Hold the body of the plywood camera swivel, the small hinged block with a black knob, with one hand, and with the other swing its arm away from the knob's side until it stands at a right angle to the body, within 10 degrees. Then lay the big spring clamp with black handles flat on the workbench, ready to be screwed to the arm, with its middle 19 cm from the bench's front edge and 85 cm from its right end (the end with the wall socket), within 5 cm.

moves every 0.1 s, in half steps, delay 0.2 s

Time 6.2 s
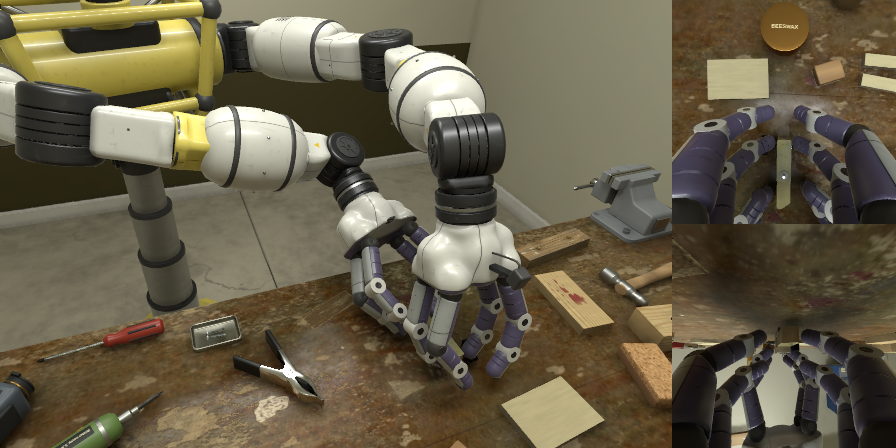C536 R543645386546550427585500553055t529460734i529541735m471540735r471459735e397572412 L555643359513594468407500463030t529528734i529472734m471472734r471528734e531568503

L500498500
R500498503
hold
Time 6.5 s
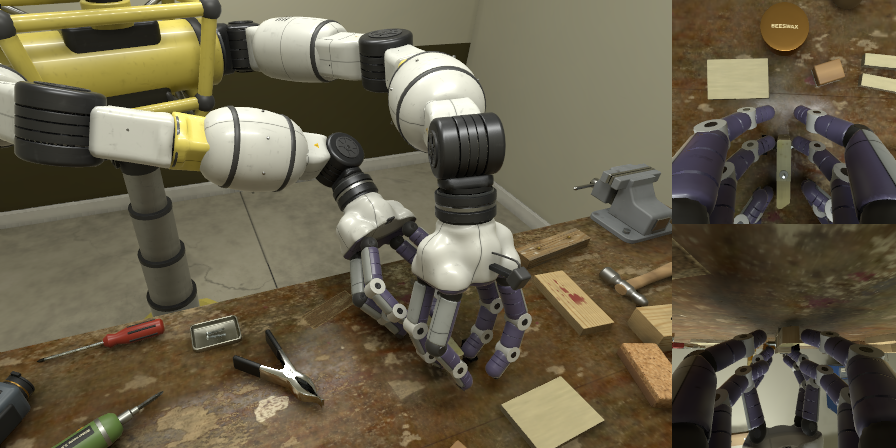C536 R543645386546550427585500553055t529460734i529541735m471540735r471459735e396572411 L555643359513594468407500463030t529528734i529472734m471472734r471528734e531568503

hold
hold
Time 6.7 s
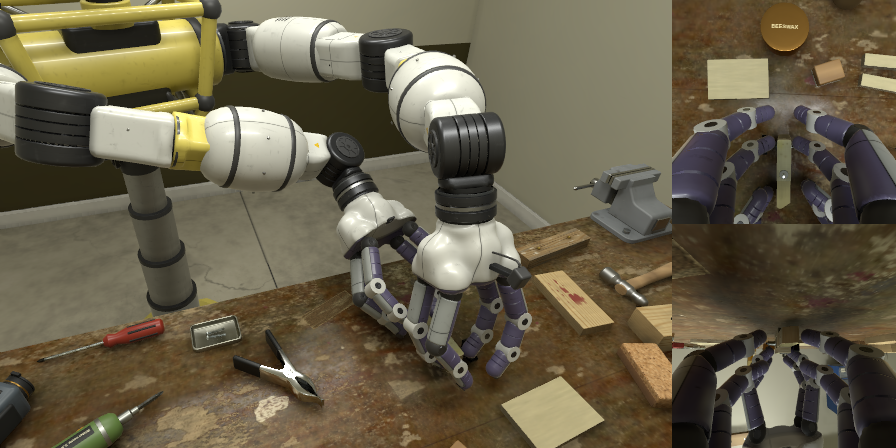C536 R543645386546550427585500553055t529460734i529541735m471540735r471459735e396572411 L555643359513594468407500463030t529528734i529472734m471472734r471528734e531568503

Lm500511498r500489498
hold
Lm500511498r500489498
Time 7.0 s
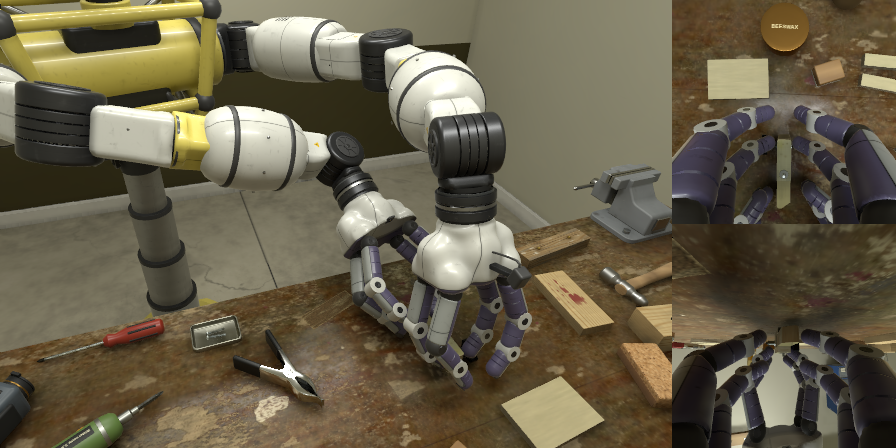C536 R543645386546550427585500553055t529460734i529541735m471540735r471459735e396572411 L555643359513594468407500463030t529528734i529472734m471472734r471528734e531568503

Lm500512496r500488496
Lm500512496
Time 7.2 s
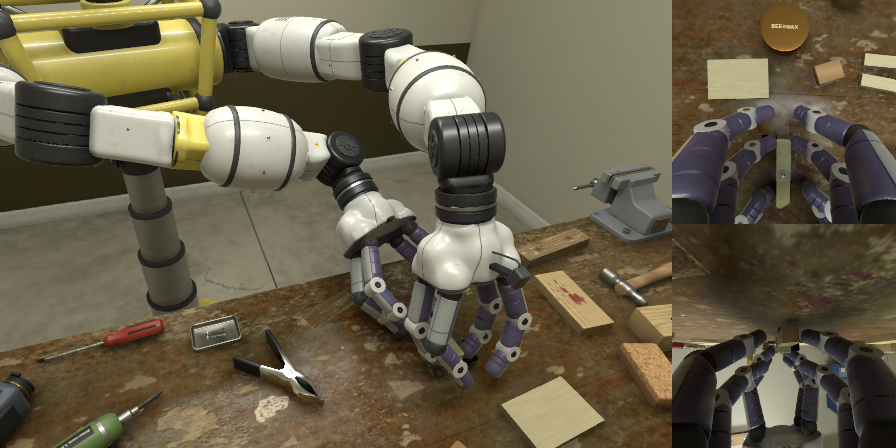C536 R543645386546550427585500553055t529460734i529541735m471540735r471459735e397572411 L555643359513594468407500463030t529528734i529472734m471476734r471524734e531568503

hold
hold
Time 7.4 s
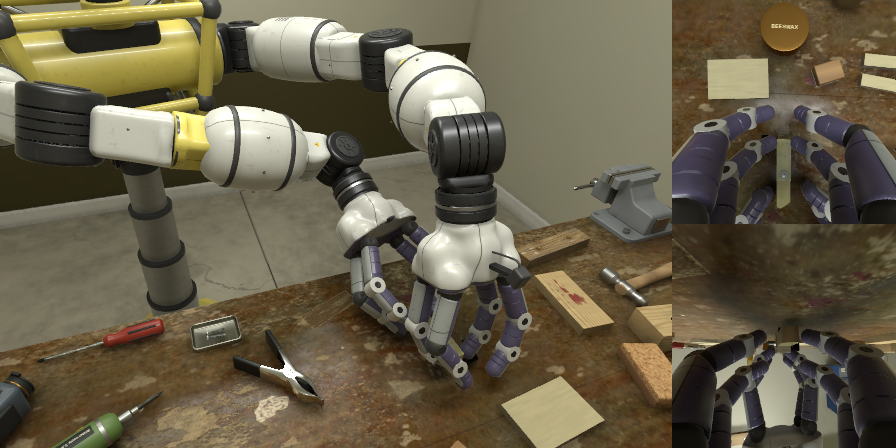C536 R543645386546550427585500553055t529460734i529541735m471540735r471459735e397572411 L555643359513594468407500463030t529528734i529472734m471477734r471523734e531568503

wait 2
R487500496
R474500493
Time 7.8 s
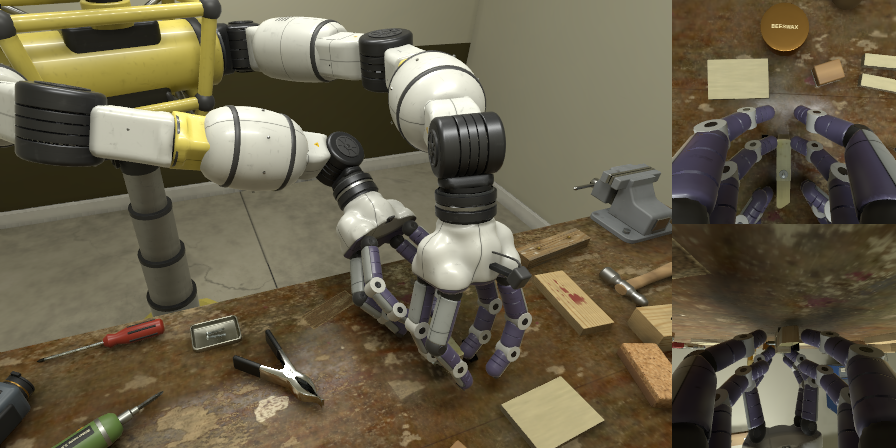C536 R543645386546550427585500553055t529460734i529541735m471540735r471459735e397572411 L555643359513594468407500463030t529528734i529472734m471477734r471523734e531568503

R466498490
R464500492
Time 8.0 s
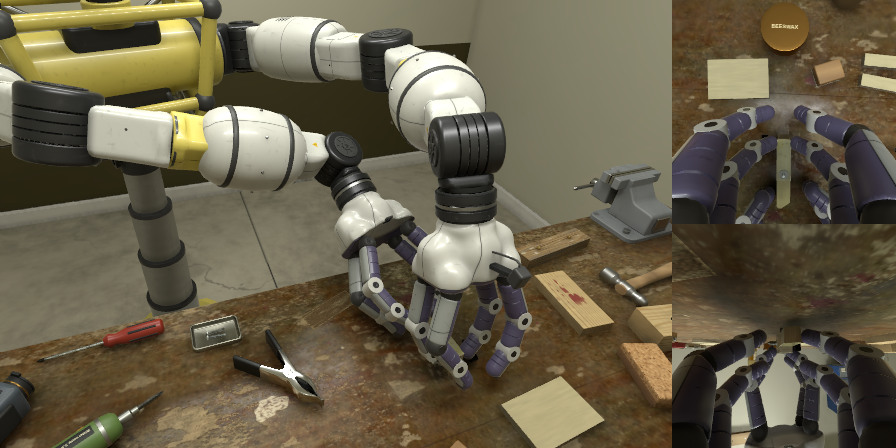C536 R541645386546550427585500553056t529460734i529541735m471540735r471459735e396571411 L555643359513594468407500463030t529528734i529472734m471477734r471523734e531568503

R466500487i500499500
R468500484e478486477 L500500500
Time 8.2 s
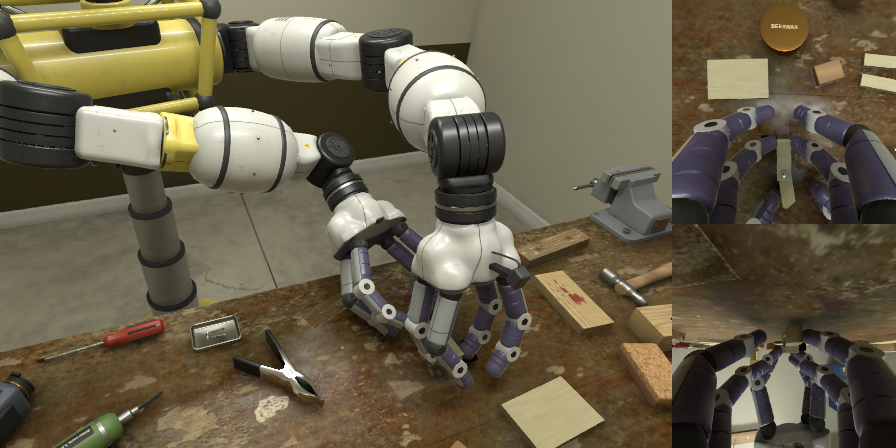C536 R537645385546550427584500553056t529460734i529541735m471540735r471459735e393570407 L555643359513594468407500463030t529528734i529472734m471477734r471523734e531568503

R471500481e482486481
R472500480e481490480
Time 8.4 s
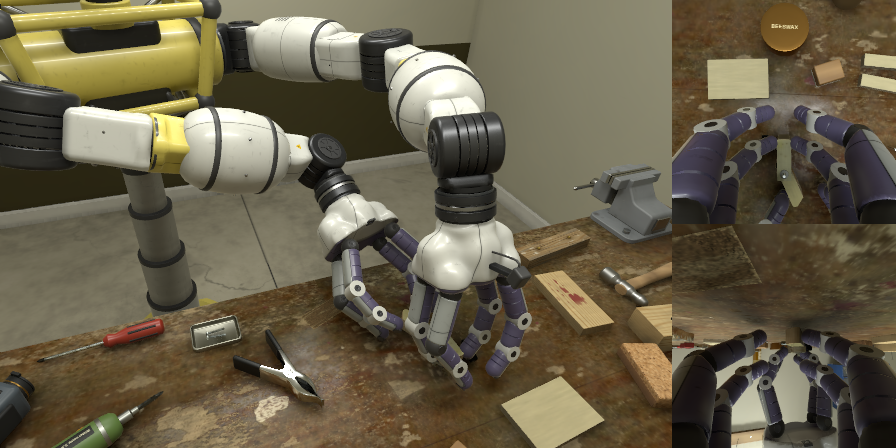C536 R533645384547550427584500554056t529460734i529541735m471540735r471459735e390569404 L555643359513594468407500463030t529528734i529472734m471477734r471523734e531568503

R475500477e481494480
R479500473i500499499e479492481
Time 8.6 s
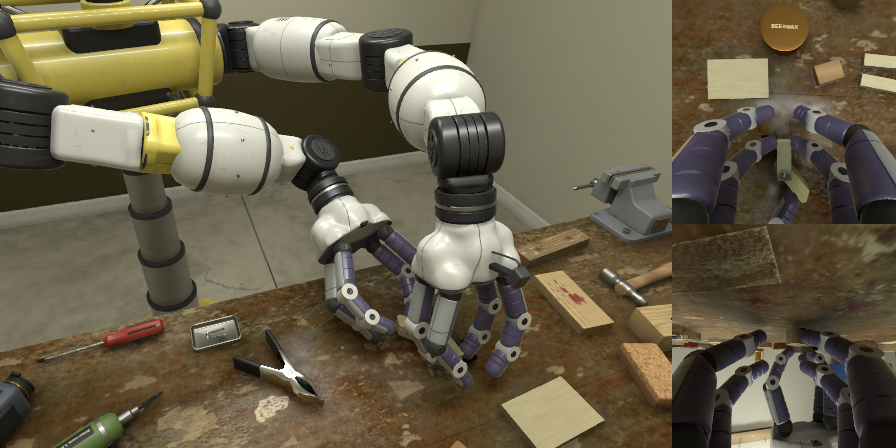C536 R530645382547550427584500554056t529460734i529541735m471540735r471459735e388568401 L555643359513594468407500463030t529528734i529472734m471477734r471523734e531568503

R483500468
R487500467
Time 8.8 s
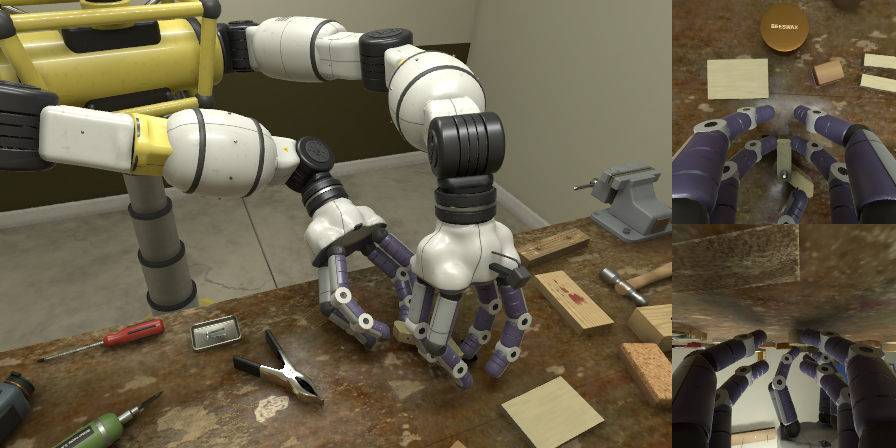C536 R528645379546550427584500554056t529460734i529541735m471540735r471459735e385567399 L555643359513594468407500463030t529528734i529472734m471477734r471523734e531568503

R492500471
R496500480i500499500
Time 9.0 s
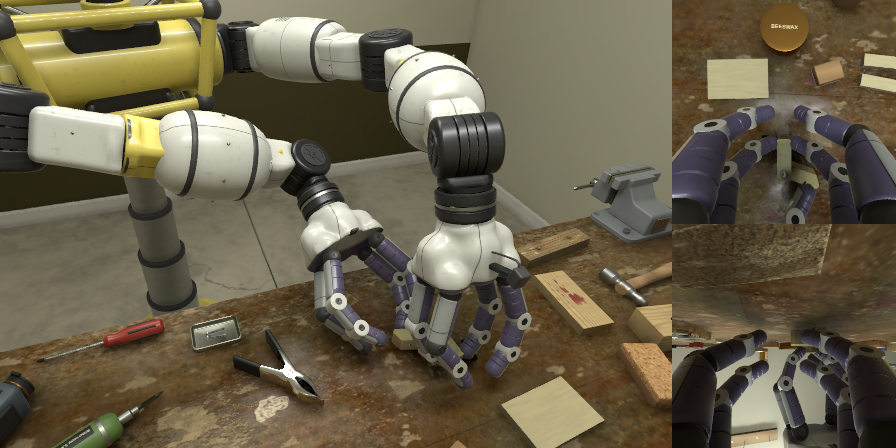C536 R526645375546550427584500554056t529460734i529541734m471540735r471459735e382566396 L555643359513594468407500462030t529528734i529472734m471477734r471523734e531568503

R500500492
Ri500498500
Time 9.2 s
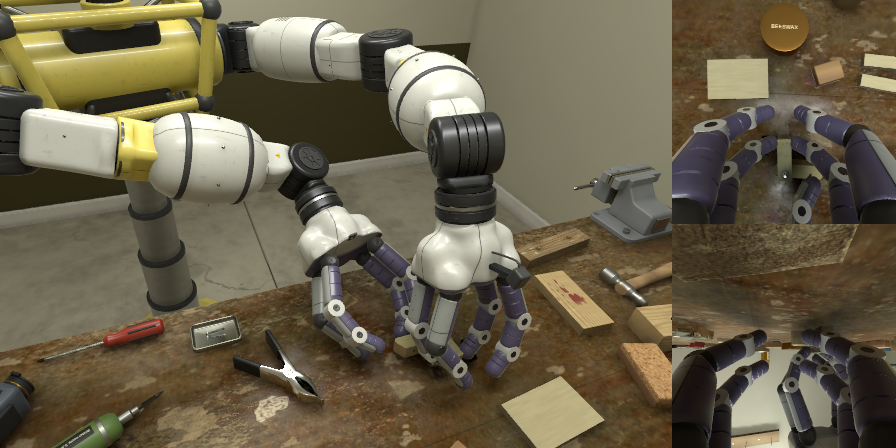C536 R525645373546550427585500553056t529460734i529542734m471540735r471459735e382566395 L555643359513594468407500462030t529528734i529472734m471477734r471524734e531568503

R499500499
Ri500497500
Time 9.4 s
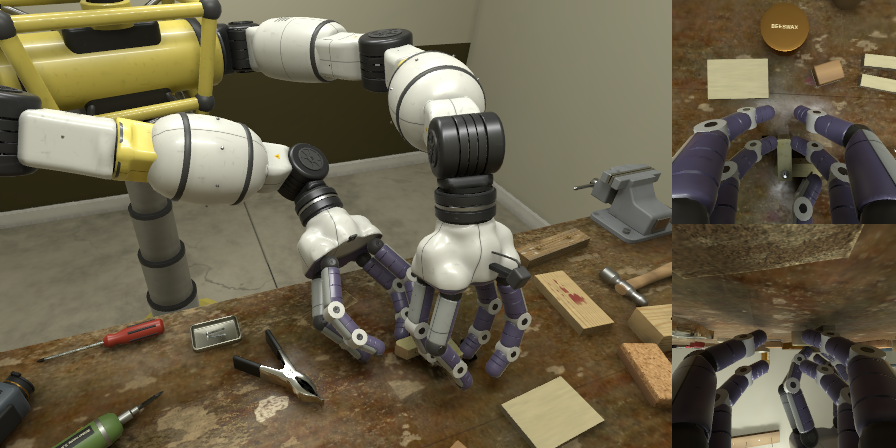C536 R525645372546550427585500553057t529460734i529542734m471540735r471459735e381566395 L555643359513594468407500462030t529528734i529472734m471477734r471524734e531568503

hold
R500500500
R496486504t500490500i500508500m500510500r500490500
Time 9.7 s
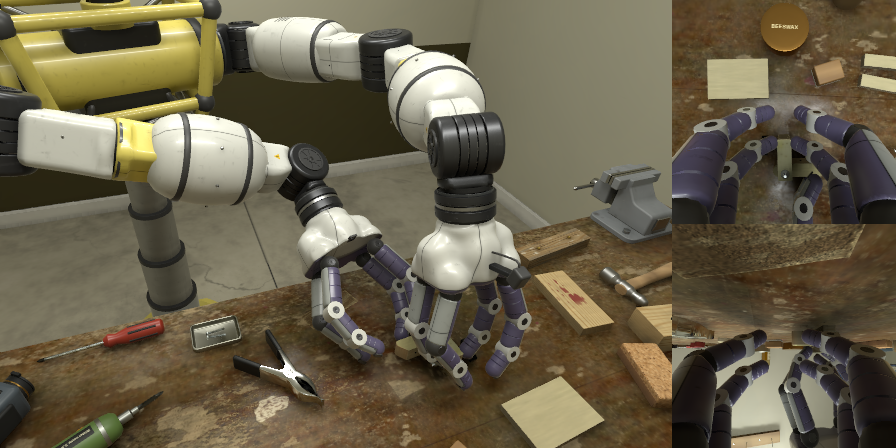C536 R525645372546550427585500553057t529460734i529542735m471540735r471459735e381566395 L555643359513594468407500462030t529528734i529472734m471477734r471524734e531568503

R488458513501498501500i500510499
R472434518503492503500e464450477
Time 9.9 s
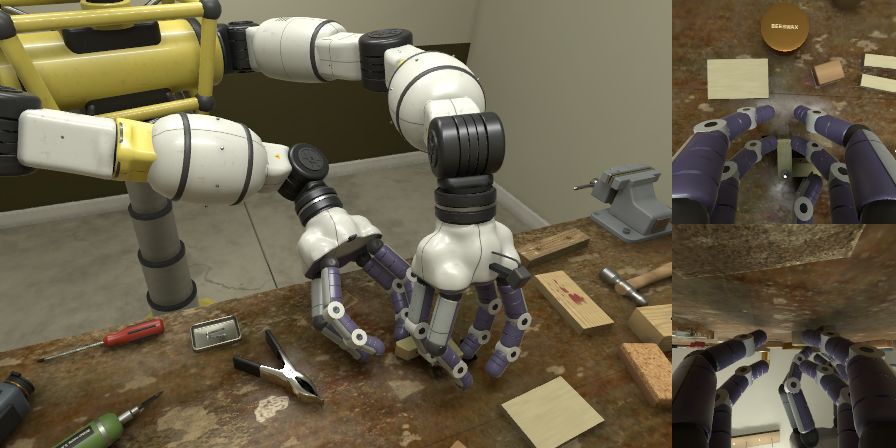C536 R525645372546550427585500553057t529460734i529542735m471540735r471459735e381566395 L555643359513594468407500462030t529528734i529472734m471477734r471524734e531568503

R452426513506486505500i500504500e438434461
R435432503507484507500e414436448 L506500500
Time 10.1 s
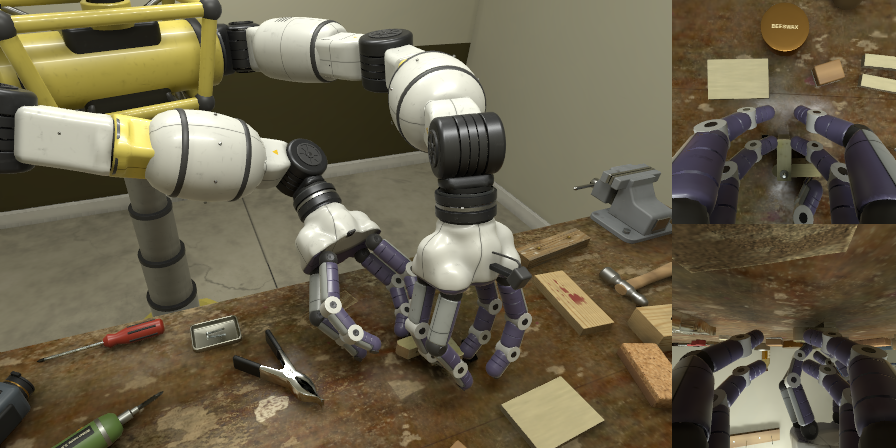C536 R524641373547550427584500554070t529452734i529547735m471547735r471452735e380564394 L555643359513594468407500462030t529528734i529472734m471477734r471524734e531568503

R417444489509484508500e396446439 L516500501500502500500
R409466478509482508500e387462437 L528500502500504500500
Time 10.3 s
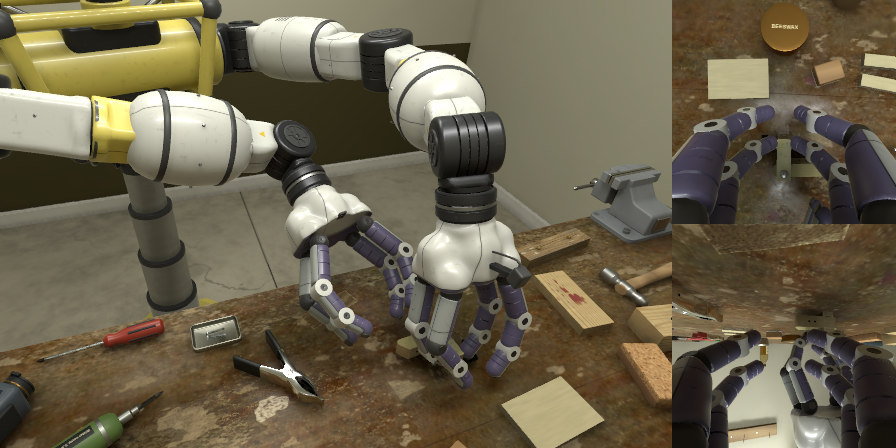C536 R520633375549552430582500558076t529450734i529551734m471550735r471450735e374557390 L555643359513594468407500463030t529528734i529472734m471477734r471524734e531568503

R410484471509484508500e384476440 L538500500500504500500
R414500470509486508500e390486448 L540502501500504500500
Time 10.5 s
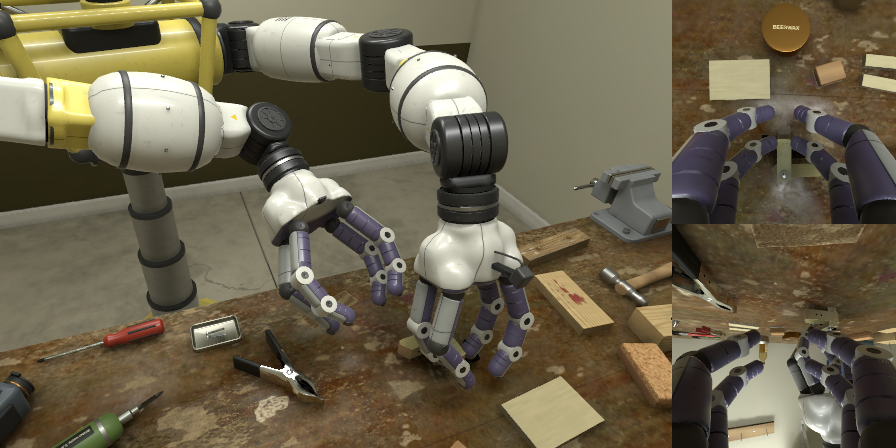C536 R511627375552555435578501563076t529450734i529551735m471550735r471450735e363551383 L557643359513594468407500463030t529528734i529472734m471477734r471524734e531568503

R421510468507486507500e399496456 L533500500500504500500
R429520470507486507500e409504463 L521500501
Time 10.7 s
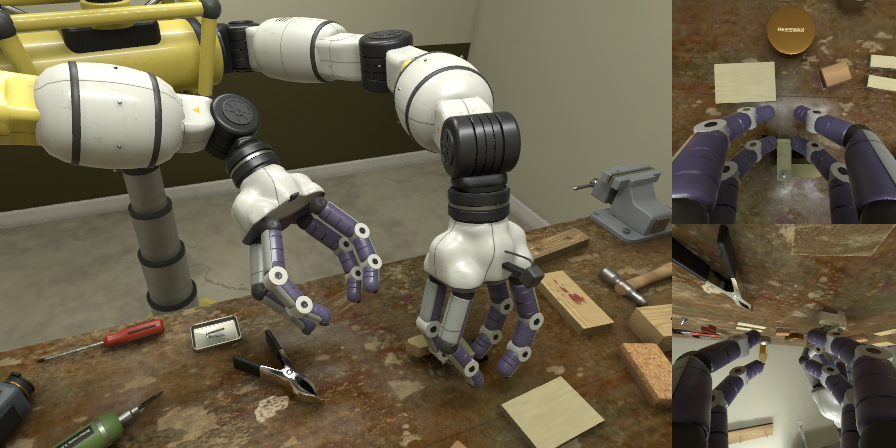C536 R501625372555558440573501568076t529450734i529551735m471550735r471449735e350548377 L561643360512594468406500465030t529528734i529472734m471477734r471524734e531569503

R439528471507488507500e419508469
R451534477506492505500e440512477 L503500500
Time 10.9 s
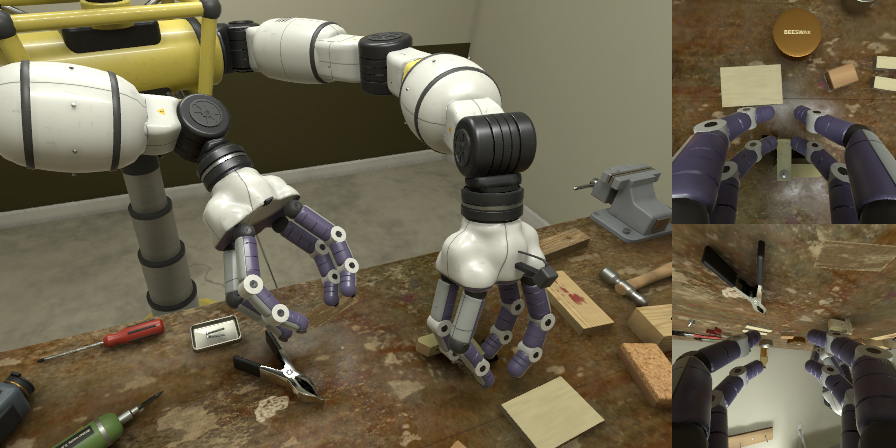C536 R491626368558560445568501573076t529450734i529551735m471550735r471449735e334548370 L565643360511594467406499467031t529528734i529472734m471477734r471524734e531570502

R464540483504496504500e461518483
R480532490503498503500e481514491
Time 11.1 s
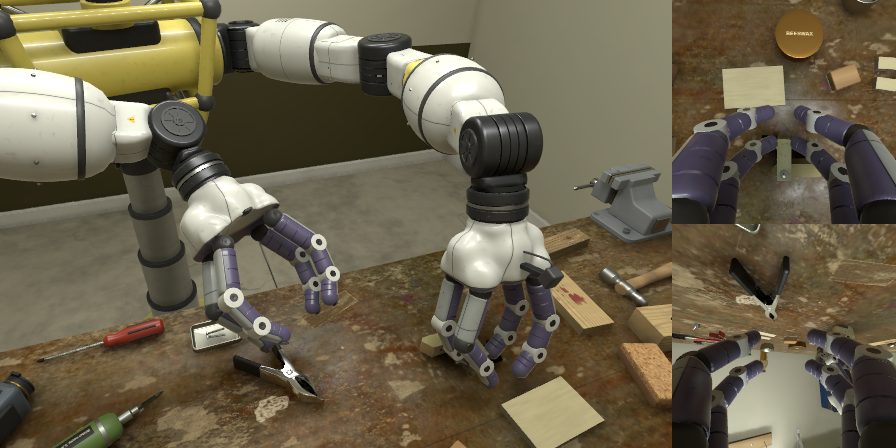C536 R486628366559562448566501576076t529450734i529551735m471550735r471449735e330548368 L566643360511594467406499467031t529528734i529472734m471477734r471524734e531570502

R493518496
hold
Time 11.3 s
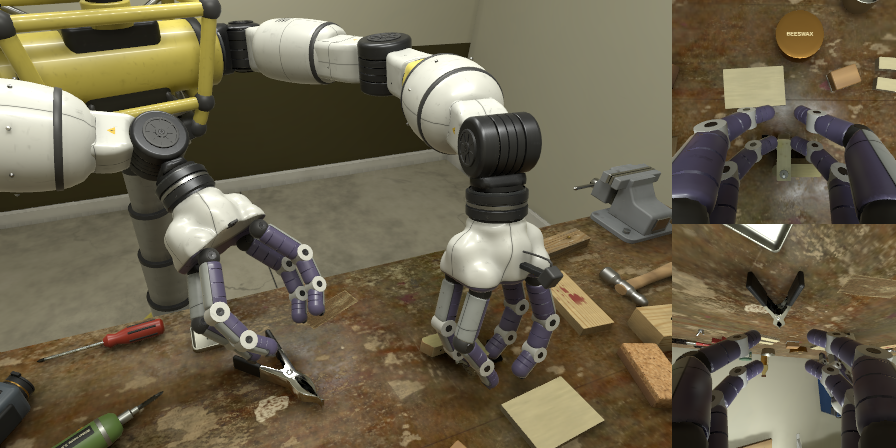C536 R481633364559564451564500577076t529450734i529551735m471550735r471449735e324551366 L566643360511594467406500466031t529528734i529472734m471477734r471524734e531570502

hold
hold
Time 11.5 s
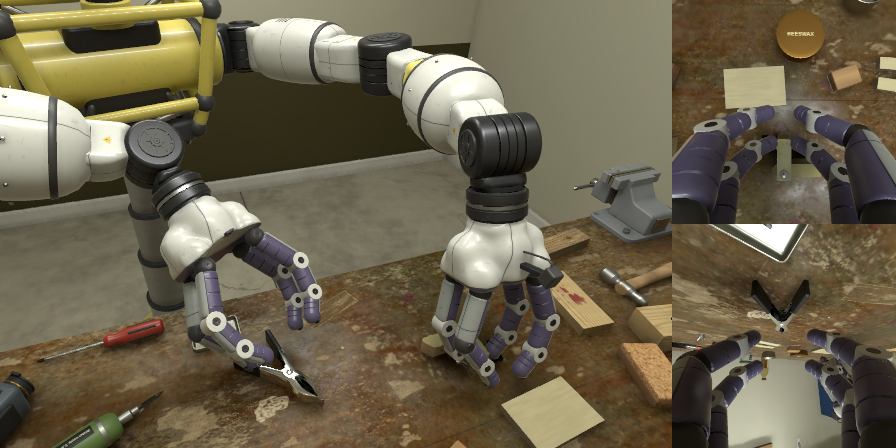C536 R481635364559564451563500577076t529450734i529551735m471550735r471449735e324552365 L566643360511594468406500466031t529528734i529472734m471477734r471524734e531570502

R509516490t500511500i500488500m500488500r500512500 Lm500506498r500494498
R518532481 L500496500m500501500r500499500
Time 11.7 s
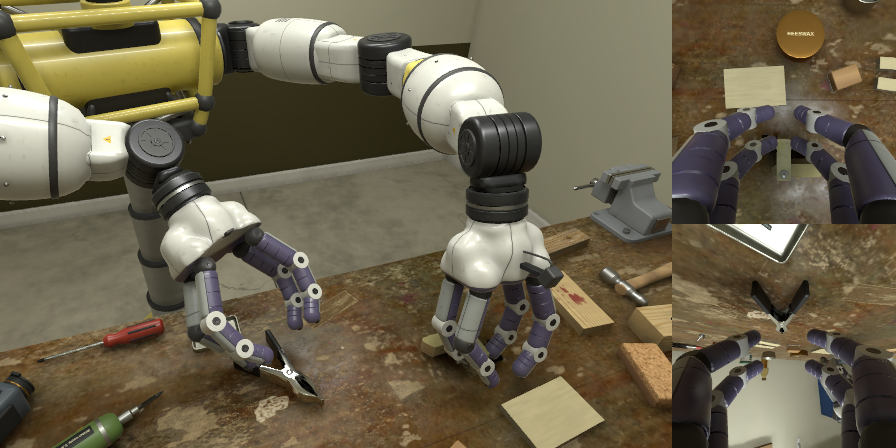C536 R481634364559564451564500577076t529450734i529551735m471550735r471449735e324551365 L566643360511594468406500466031t529528734i529472734m471477734r471524734e531570502

R519540479t500511500i500488500m500488500r500512500 L501492499t500502500i500498500m500498500r500502500
R516536485t500511500i500488500m500488500r500512500 L500484500t500505500i500495500m500496500r500504500
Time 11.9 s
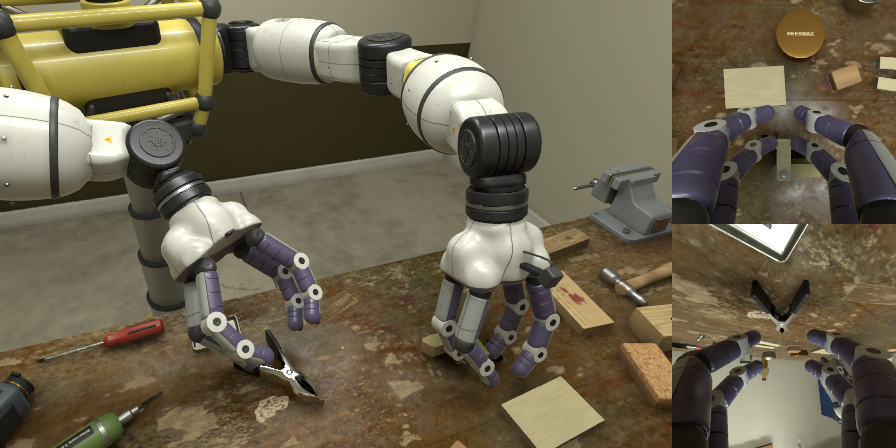C536 R481635363559564451564500577072t529452734i529549735m471548735r471451735e325552366 L566643360511594468406500466031t529528734i529472734m471477734r471524734e531570502

R511530491t500511500i500488500m500488500r500512500 L499470501500502500500t500511500i500489500m500486500r500513500
R507526495t500511500i500488500m500487500r500512500 L500460506t500521500i500479500m500473500r500525500
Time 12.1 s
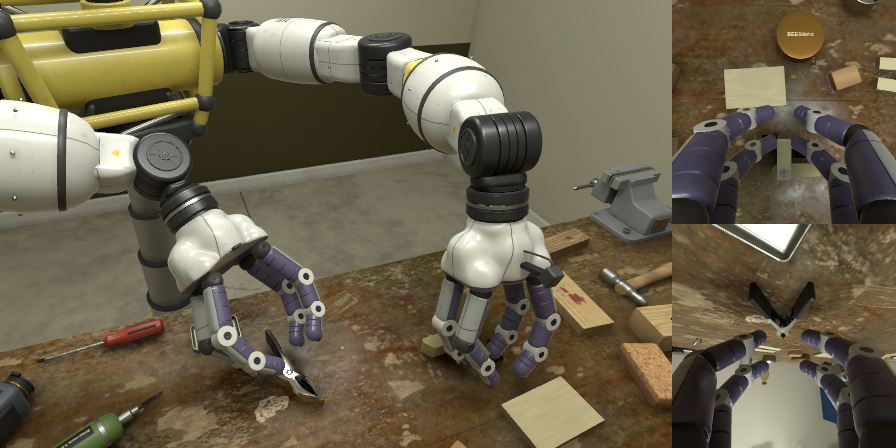C536 R484640361558565451564500577054t529461734i529540735m471539735r471461735e327555365 L566642360511594468406500466031t529528734i529472734m471476735r471525735e530570502

R504522496t500502500i500496499m500496499r500504499 L503448514t500525500i500475500m500470500r500529500
R503516497t500508497i500488495m500488495r500512495e503506500 L507438522t500517500
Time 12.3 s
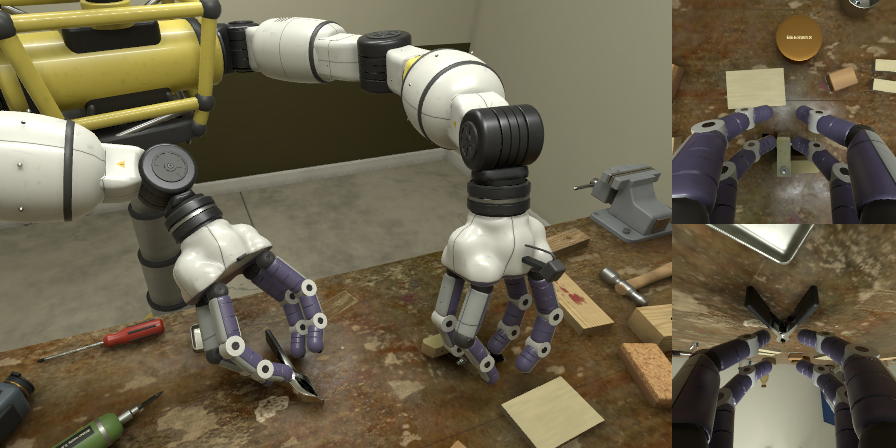C536 R485643359559565451564500577039t529468734i529533735m471532735r471468735e328558365 L566639360511594467406500467041t529534734i529467734m471472734r471529735e530568502

Rt500515494i500477491m500479491r500521491e500500500 L511434535t500508500
R500502500t500520492i500472488m500474488r500527488 L510444542
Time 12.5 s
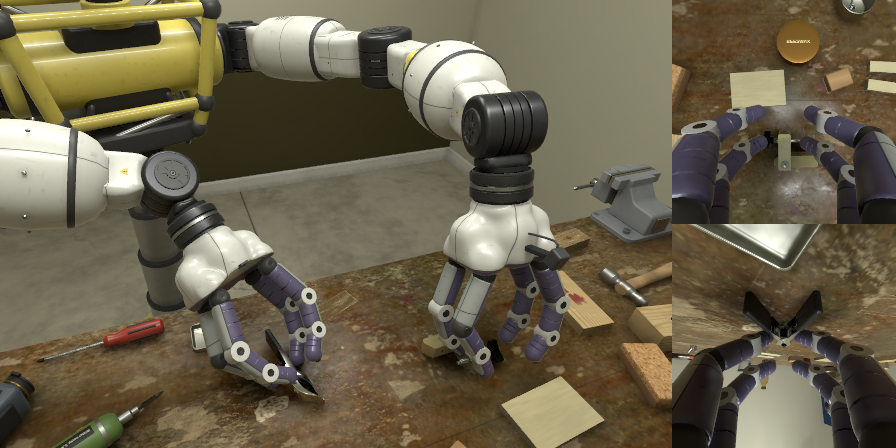C536 R486646359559565451564500577032t529471735i529529735m471526735r471473735e328559365 L566634361511594467406500467072t529550735i529452735m471452735r471547735e531566503

Ri500473489m500481492r500519492 L510464528
Rt500522492i500469488m500485494r500515494 L502490510
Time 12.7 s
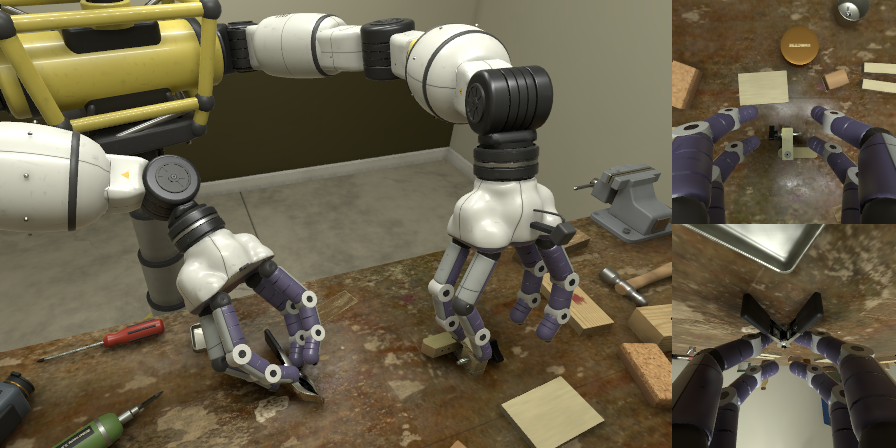C536 R486647359559564451564500577028t529473734i529526733m471517730r471482730e329560365 L567627364512594467406500467088t529557735i529443734m471443735r471557735e533562506

Rm500485494r500515494
Rt500524491i500466487m500483493r500517493
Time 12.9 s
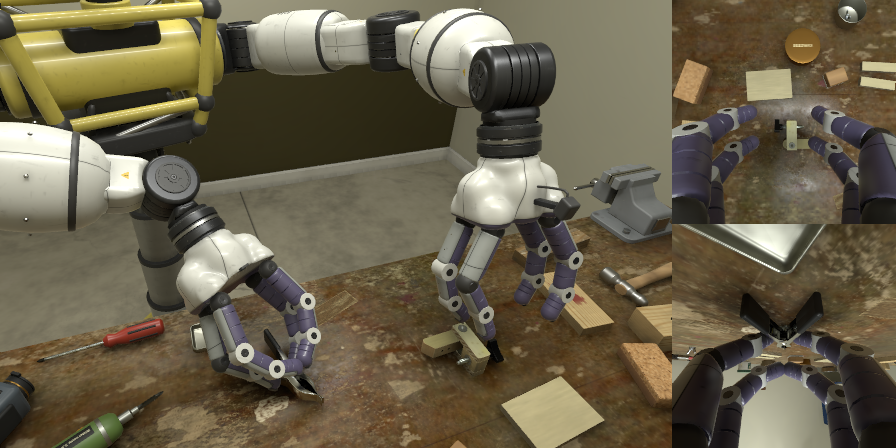C536 R486647359559564451564500577027t529473733i529526733m471510727r471490727e329560365 L568622368512594467406500467089t529557735i529443734m471442734r471557735e536560510

Ri500466486 L502496504
R500500500m500483492 L508480527
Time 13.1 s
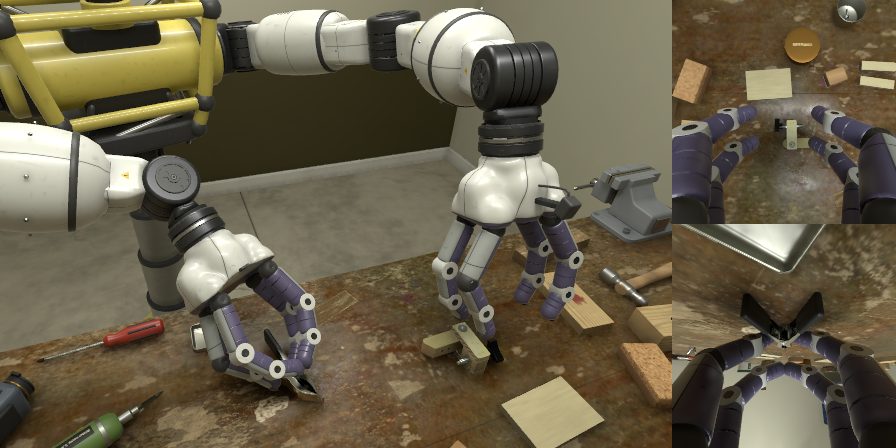C536 R486647359559564451564500577026t529474733i529526733m471510728r471490728e329560365 L568623368511594467406500467089t529557735i529443734m471442734r471558735e536560510

R500498500r500517492 L515466546
L511472538
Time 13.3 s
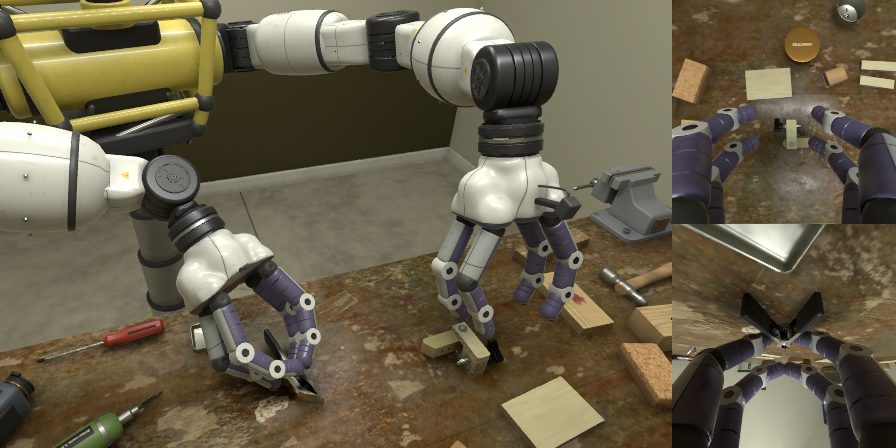C536 R486647359559564451564500577026t529474734i529526733m471510728r471490728e329560365 L568622368511594468406500467089t529557735i529443734m471442734r471558735e535560510

L503490514
L499504499
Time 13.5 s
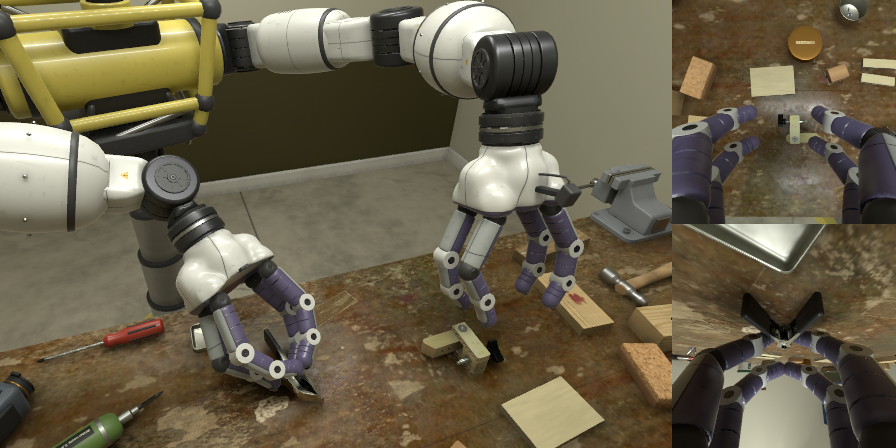C536 R486647359559564451564500577026t529474734i529526733m471510728r471490728e328559365 L570619373512594468406501467089t529558735i529443734m471442734r471558735e539557515

hold
hold
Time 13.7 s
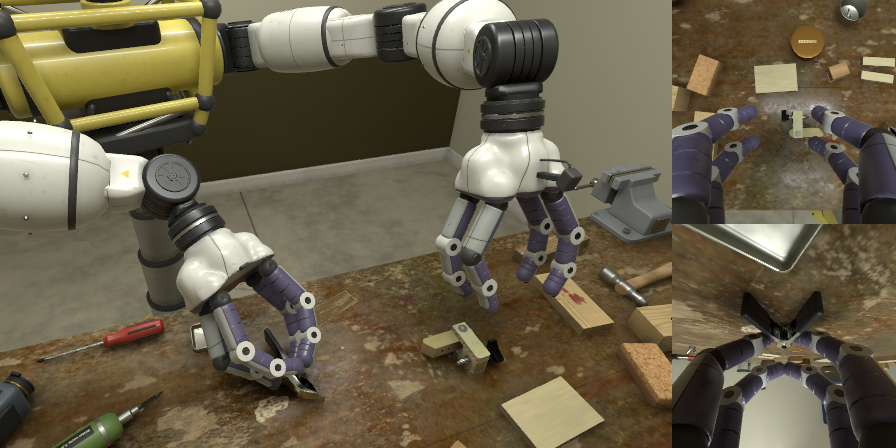C536 R486647359559564451564500577026t529474734i529526733m471510728r471490728e329560365 L570617375512594467406500467090t529558735i529443734m471442734r471558735e540557518

hold
hold
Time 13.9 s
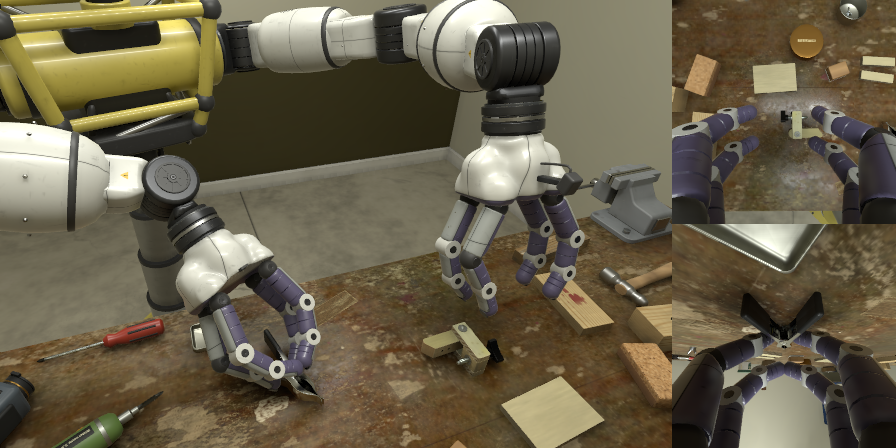C536 R486647359559564451564500577026t529474734i529526733m471510728r471490728e328560365 L570618375511594467406500467090t529558735i529443734m471442734r471558735e540557517

R503498503 L501500501
hold
